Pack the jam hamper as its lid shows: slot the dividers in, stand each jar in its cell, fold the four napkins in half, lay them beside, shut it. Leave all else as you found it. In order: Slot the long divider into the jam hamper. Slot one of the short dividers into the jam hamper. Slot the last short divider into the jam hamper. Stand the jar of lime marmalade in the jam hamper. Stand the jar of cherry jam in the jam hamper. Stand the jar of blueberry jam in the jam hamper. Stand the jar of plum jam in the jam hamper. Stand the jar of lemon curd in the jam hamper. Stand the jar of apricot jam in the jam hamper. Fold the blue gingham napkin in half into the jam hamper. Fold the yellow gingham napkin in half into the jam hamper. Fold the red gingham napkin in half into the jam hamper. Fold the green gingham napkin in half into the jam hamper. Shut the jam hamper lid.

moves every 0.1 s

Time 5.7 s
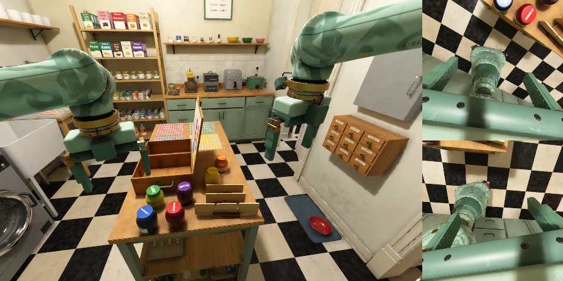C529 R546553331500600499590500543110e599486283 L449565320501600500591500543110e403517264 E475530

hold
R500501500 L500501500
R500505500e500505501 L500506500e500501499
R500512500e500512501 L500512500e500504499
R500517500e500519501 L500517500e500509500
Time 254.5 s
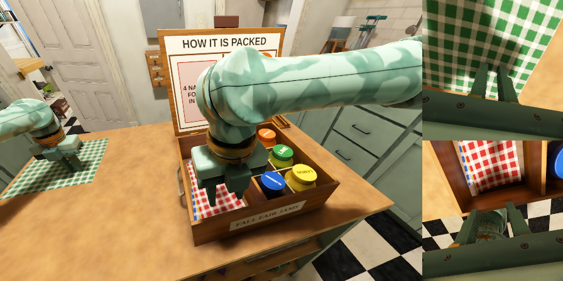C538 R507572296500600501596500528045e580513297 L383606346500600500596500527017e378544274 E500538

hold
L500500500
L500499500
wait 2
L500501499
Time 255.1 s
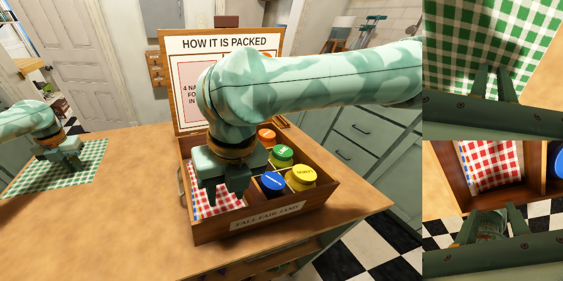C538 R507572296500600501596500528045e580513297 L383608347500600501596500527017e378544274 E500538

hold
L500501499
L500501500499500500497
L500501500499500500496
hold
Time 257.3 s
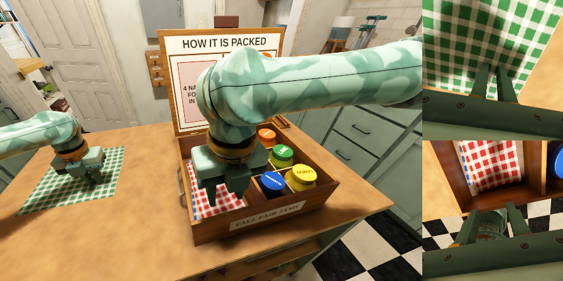C538 R507572296500600500596500528045e580513297 L409607332499600500596501528016e374543269 E500538

L526502484
L527502484
L527502485
L526502485
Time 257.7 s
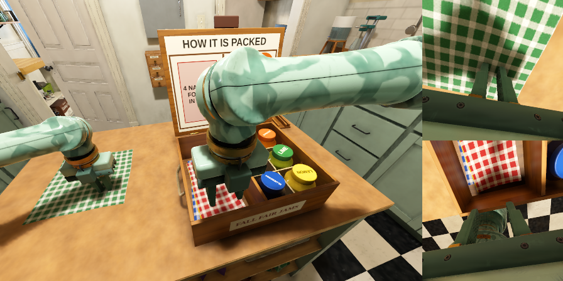C538 R507572296500600501596500528045e580513297 L419607326499600500596500528016e374543269 E500538

L524502486
L522502487
L518502489
L514502491500500500500
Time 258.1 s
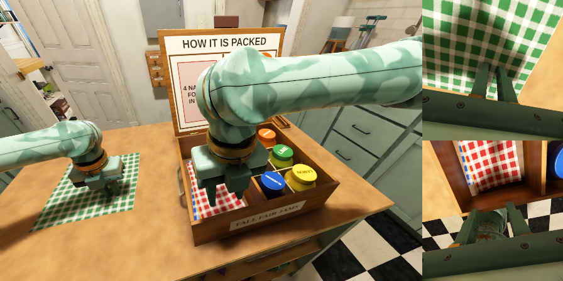C538 R507572296500600501596500528045e580513297 L427607322499600500596500528016e376543271 E500538

L509502495
L504502497
hold
hold
L506502496
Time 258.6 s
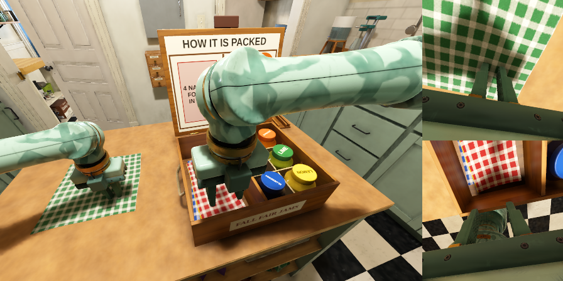C538 R507572296500600501596500528045e580513297 L428607321499600501596500528016e376543271 E500538

L512502492
L519503489e504497506
L523503487
L525503485
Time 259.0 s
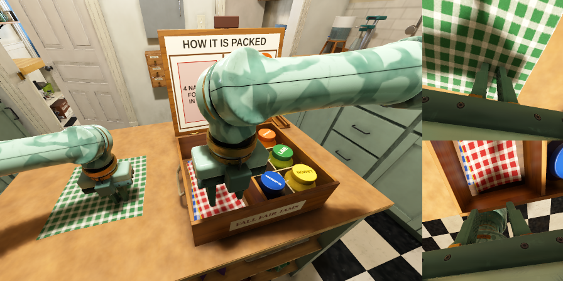C538 R507572296500600501596500528045e580513297 L435608318499600501596501528016e378542274 E500538

L526503485
L525503485
L525503485
L525503484
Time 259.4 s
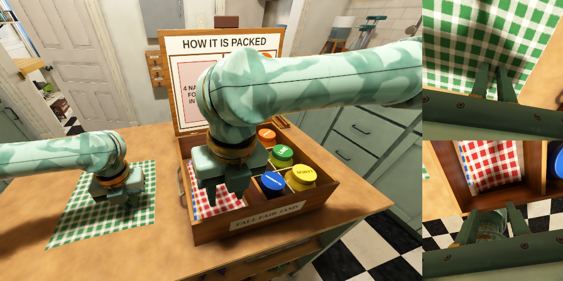C538 R507572296500600501596500528045e580513297 L446607312499600501596501528016e381541278 E500538

L526503484
L526503485
L526503485
L525503485
